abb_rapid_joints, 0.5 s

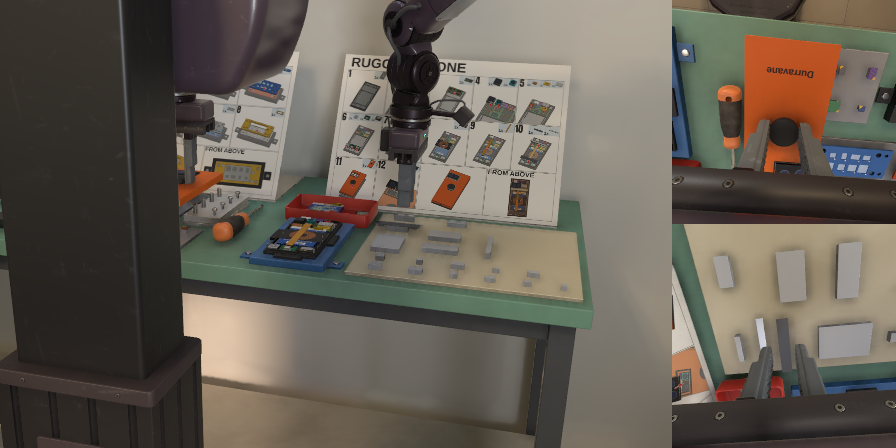R joints 90 32 -119 82 -62 4 51, 525 -195 917, 0 1 -100, -100 1 0, 22. L joints 78 43 -96 109 -79 -13 155, 411 158 953, 0 0 -100, 0 100 0, 28. Torso joints 842. Base. Camera -723 -377 1283, 92 22 -31, 24 -97 2
T_ROB_R: MoveAbsJ [90.4,31.9,-118.6,81.6,-61.6,4.4,51.4], vmax, fine, tool0;
T_ROB_R: g_MoveTo 22.4;
T_ROB_L: MoveAbsJ [77.8,43.3,-95.8,109.3,-79.3,-13.4,155.3], vmax, fine, tool0;
T_ROB_L: g_MoveTo 28.1;
Set_torso [842.0];
Set_base [0.0,0.0,0.0];

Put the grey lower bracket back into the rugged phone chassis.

T_ROB_R: MoveAbsJ [85.7,29.8,-119.5,77.3,-57.9,2.8,49.5], vmax, fine, tool0;
T_ROB_L: MoveAbsJ [77.8,43.3,-95.8,109.4,-79.3,-13.5,155.3], vmax, fine, tool0;
T_ROB_L: g_MoveTo 0.1;
Set_base [-0.2,0.0,0.0];
